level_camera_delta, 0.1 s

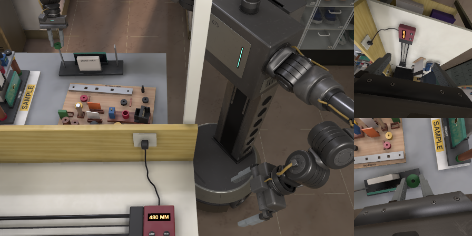R -495 1058 1159, 3 90 -43, -100 0 -6, 33. L 198 842 346, -57 82 -3, 5 0 -100, 110. Base. Camera 1226, 3 81 59, 100 -4 0

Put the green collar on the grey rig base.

R500506500500500500488 L500500500 B500500500
